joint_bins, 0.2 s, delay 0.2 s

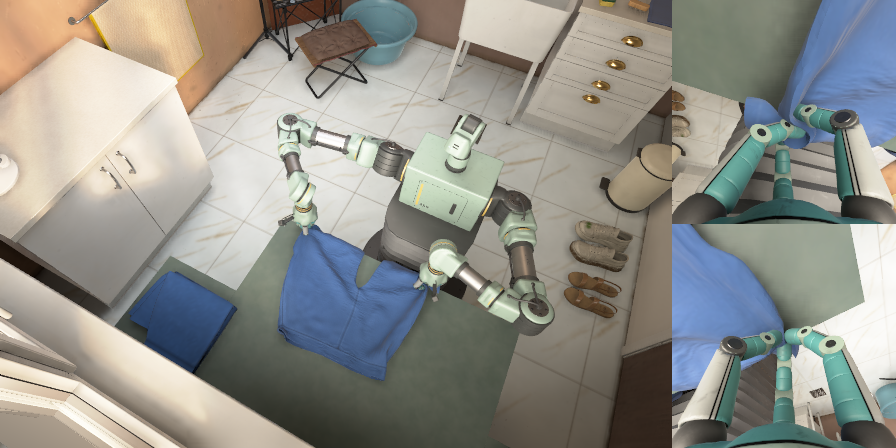R joints 120 86 -117 131 -122 111 -21, 315 -404 825, 0 0 -100, -86 -50 0, 2, tips 0 -11 146, 10 4 145, -5 3 146. L joints 98 27 -92 136 -116 104 39, 318 79 837, 0 0 -100, 79 -62 0, 18, tips 0 17 144, -17 10 134, -11 -9 141. Torso joints 215. Base. Camera 929 46 2183, -44 -23 -87, -47 88 0

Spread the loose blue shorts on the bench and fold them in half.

128 128 128 128 128 128 128 57 128 128 128 128 128 128 128 128 128 133 127 133 124 135 131 124 32 128 128 128 128 128 128 128 128 128 128 128 128 128
